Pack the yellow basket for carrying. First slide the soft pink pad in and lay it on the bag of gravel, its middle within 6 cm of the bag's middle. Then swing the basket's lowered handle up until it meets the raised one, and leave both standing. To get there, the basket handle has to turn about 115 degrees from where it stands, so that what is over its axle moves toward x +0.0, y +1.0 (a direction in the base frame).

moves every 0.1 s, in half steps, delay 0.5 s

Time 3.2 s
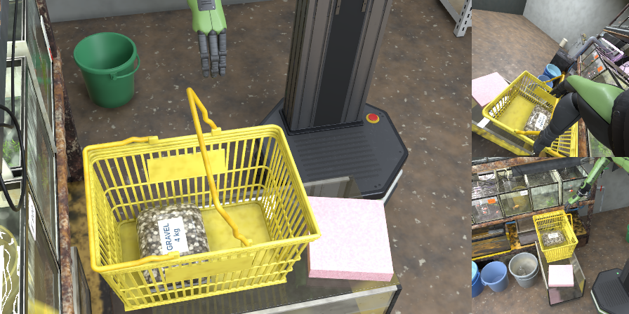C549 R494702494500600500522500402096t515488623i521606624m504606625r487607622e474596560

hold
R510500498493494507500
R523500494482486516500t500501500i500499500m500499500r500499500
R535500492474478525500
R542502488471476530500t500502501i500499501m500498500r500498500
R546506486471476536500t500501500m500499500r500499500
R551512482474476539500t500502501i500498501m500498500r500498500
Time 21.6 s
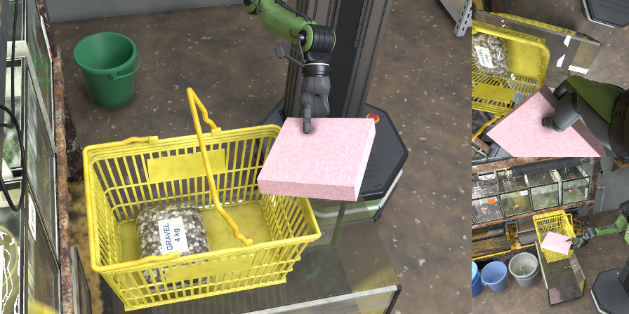C549 R545745480483511402521597507019t515527624i521562625m504562624r487565621e522731587

R465508494504536487500
R467512491503536486500
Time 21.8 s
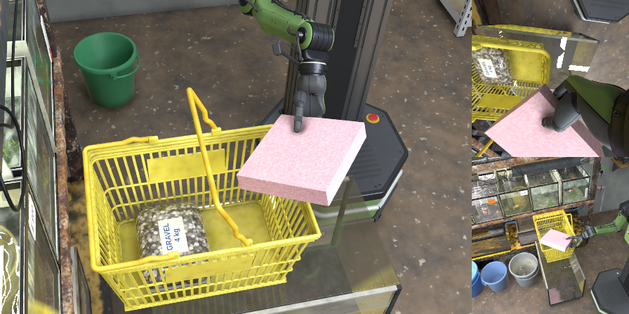C549 R540745480472516405527596508019t515527624i521562625m504562624r487565621e520730585

R469514487503536486500
R463522481504536490500
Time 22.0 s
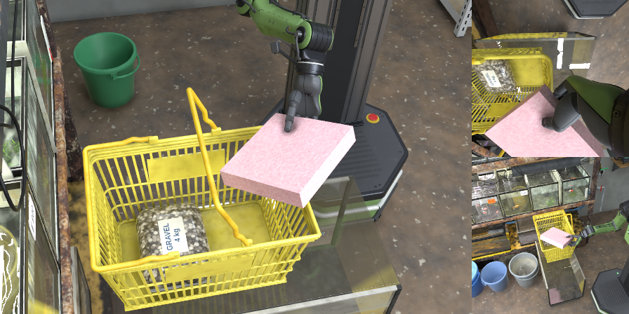C549 R536746481461520410533594507019t515527624i521562625m504562624r487565621e519729582

R456530474505536491500
R450542469508532497500
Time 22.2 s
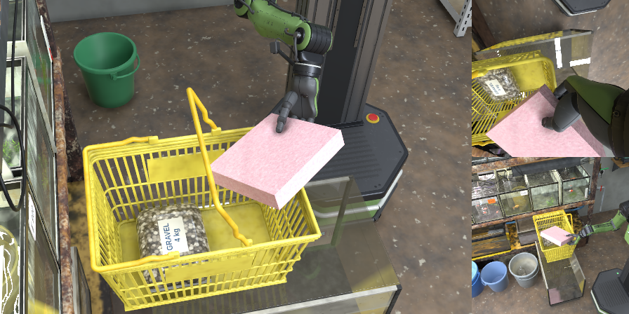C549 R532747480451524416539592504019t515527624i521562625m504562624r487565621e518729579

R446552464513526501500
R443560467516520504500
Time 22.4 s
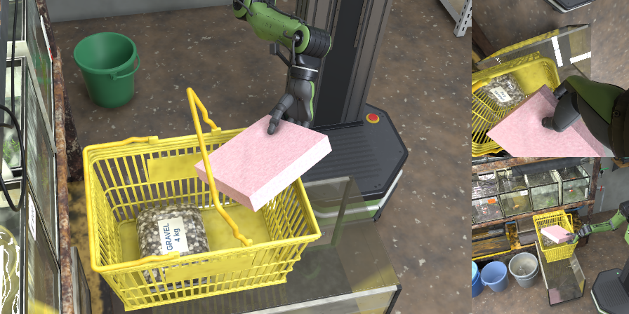C549 R528748480442528424544590500019t515527624i521562625m504562624r487565621e518729576

R444562471517514505500
R447562477519508507500
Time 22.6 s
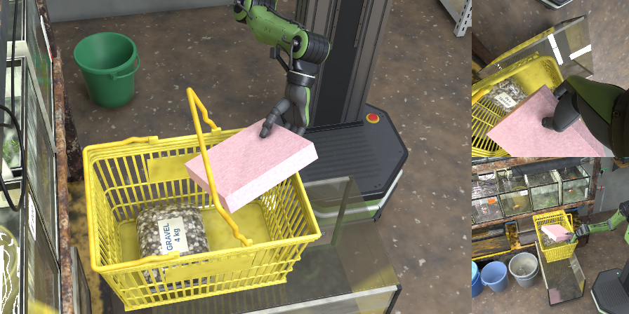C549 R523751478433531432547588495020t515527624i521562625m504562624r487565621e518729571

R450560480519506507500
R453560483517502505500
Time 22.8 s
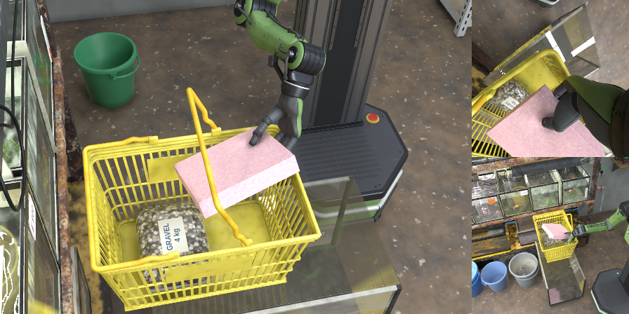C549 R517756475427535442547588493020t515527624i521562625m504562624r487565621e519728566

R454556484517500505500
R457554487518500504500
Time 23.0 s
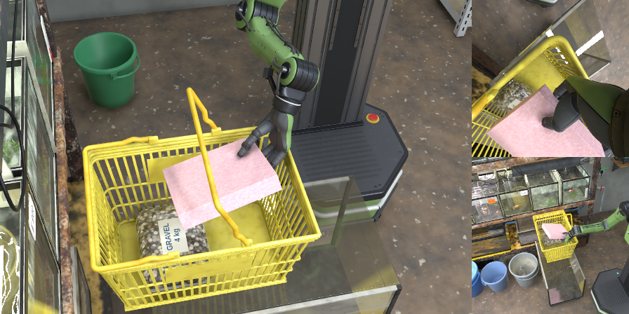C549 R511763471422537449545589495020t515527624i521562625m504562624r487565621e520728561

R460548490517500502500
R466542492513500501500
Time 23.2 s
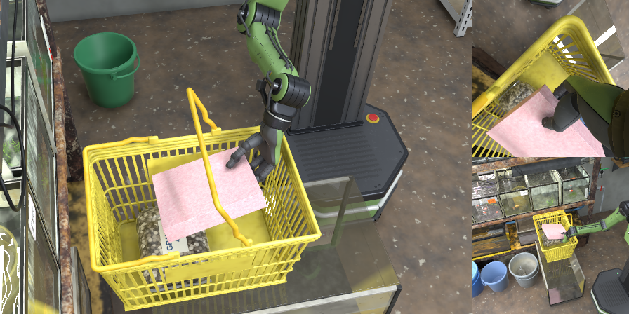C549 R505769469420538454543590501020t515527624i521562625m504562624r487565621e521727557

R472536492510500501500
R477530495508500500500
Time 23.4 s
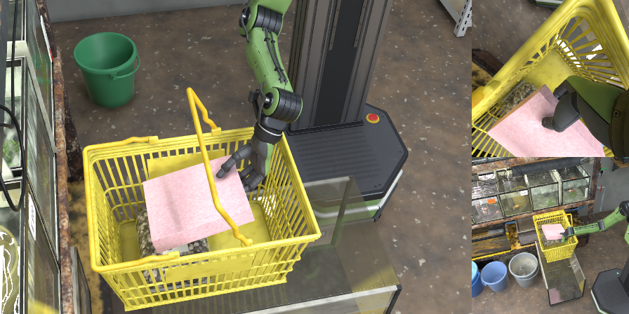C549 R500776467419540457541591506019t515527624i521562625m504562624r487565621e522726553

R482524496508498500500
R487516496506498500500
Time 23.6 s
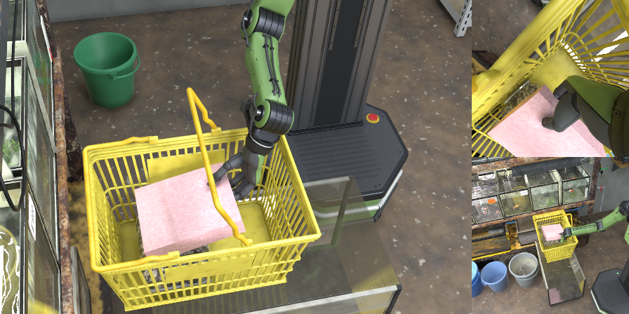C549 R495781466418541460540591512019t515527624i521562625m504562624r487565621e524725548

R490512496503500500500
R494508500503500500500t501512497i500496499m500501500r500502500
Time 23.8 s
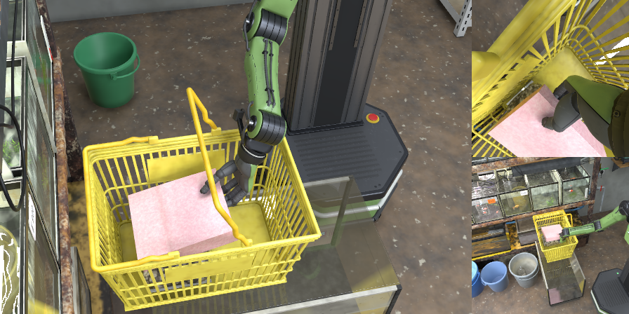C549 R491786465418543462540590516019t515527624i521562625m504562624r487565621e525724545

Rt500499499i500507500m500509501r500508500
Rt500490500i500514500m500514501r500511500
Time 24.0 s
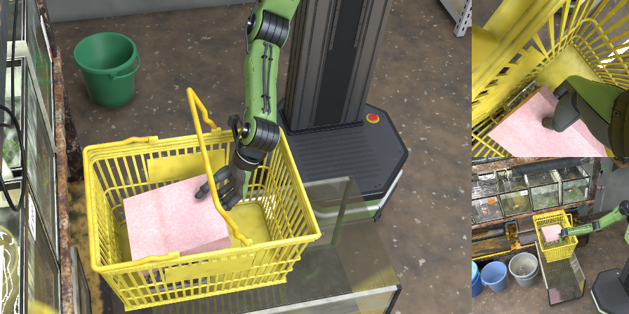C549 R489789465418544463540590519019t515527624i521562625m504562624r487565621e525723542

R500498500t500491500i500512500m500512500r500510500
Rt501494500i500508500r500507500
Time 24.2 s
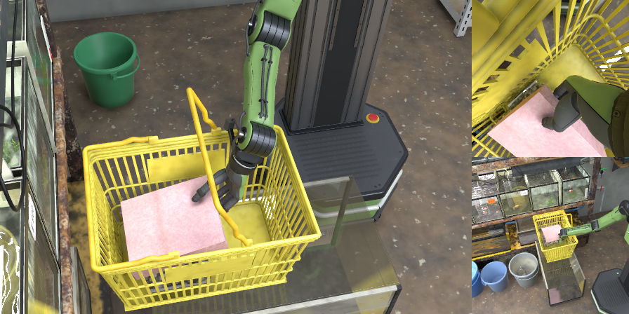C549 R488790464418545463539589521019t515527624i521562625m504562624r487565621e526722540

Rt500497500i500503500m500502500r500503500
Rt500500499i501500500r501500500
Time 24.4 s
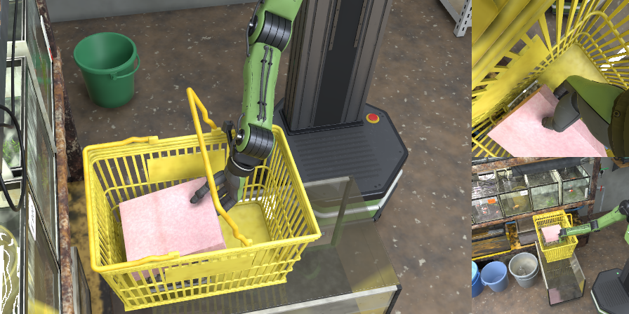C549 R487791464418545464540589522023t515526625i521564625m504564625r487567622e526722539

Rt500501500i500498500r500499500
hold
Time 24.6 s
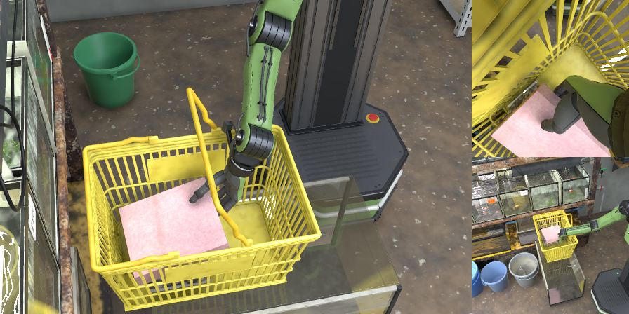C549 R487791464418545464540589522040t515519625i521574625m504573625r487574622e526722539

hold
R503502500t500499500i500501500m500501500r500501500
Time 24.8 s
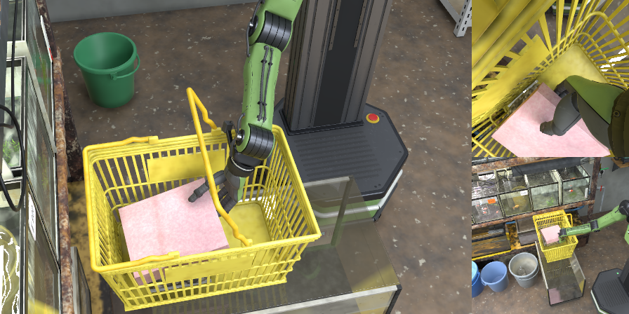C549 R487791464418545464540589522048t515516625i521579626m504578625r487579622e526722539

R507510501t500497500i500503500m500503500r500503500
R514518503500498497500t500496500i500504500m500504500r500504500
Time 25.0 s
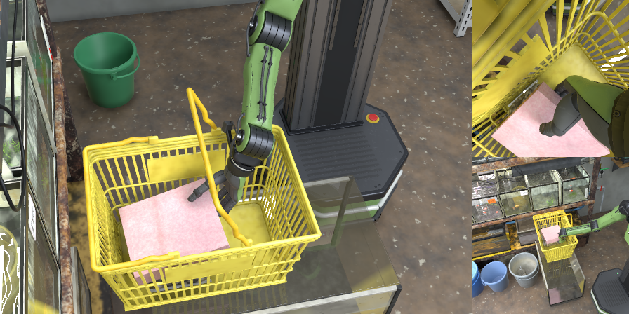C549 R487791464418545464540589522047t515516624i521579626m504578625r488578622e526722539

R523520505501498496500t500495500i500505500m500505500r500505500
R528516508501498496500i500503500
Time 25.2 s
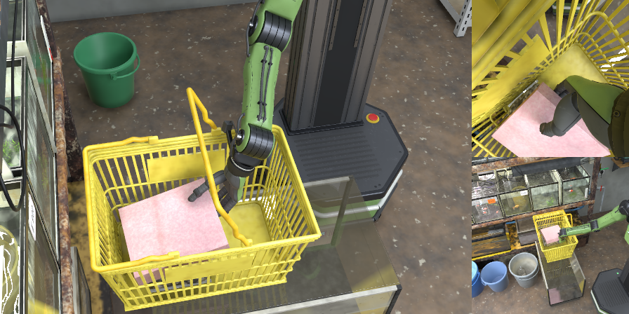C549 R487791464418545464540589522046t515516625i521578626m504577625r487578622e526722539

R534504508500496497500t500497500i500503500m500503500r500503500
R537490508500496497500t500498500
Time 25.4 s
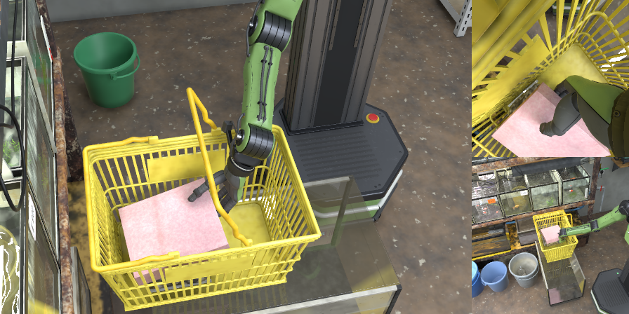C549 R487791464419545464540589522047t515516625i521578626m504578625r487578622e526722539

R533476504496500499500i500501500
R527466498487504499500t500500499i500499500m500499500r500499500
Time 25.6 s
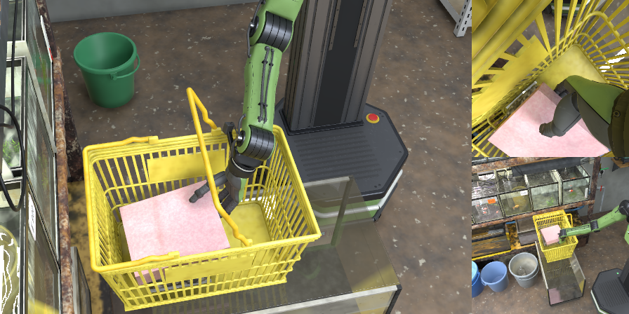C549 R489794465419546463541589522052t515513625i521581626m504581625r487581622e528722539

R525454494480508498500t500501500m500499500r500499500
R528444494476512496500i500501500r500498500
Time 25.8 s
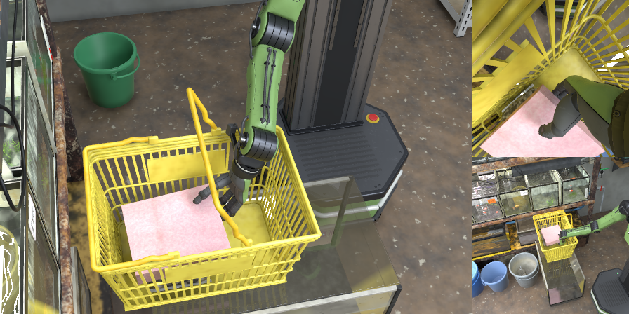C549 R492795466420548463542588523057t515511625i521583626m504583625r487584622e529724541

R534430494473512493500i500499500r500499500
R539418494467514491500i500501500r500499500
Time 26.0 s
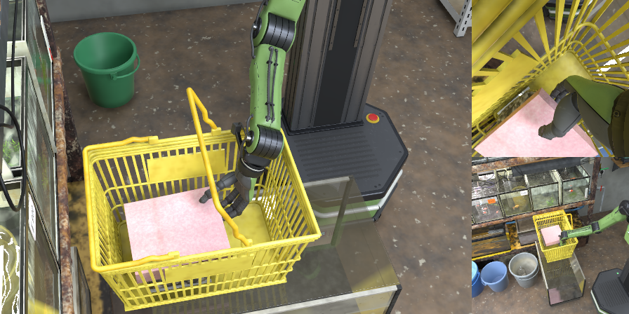C549 R496794466421548462542588523059t515510625i521584626m504584625r487585622e529725544

R545404493462516488500t500505500i500498500m500498500
R547396492457516484500t500502500i500497500r500498500
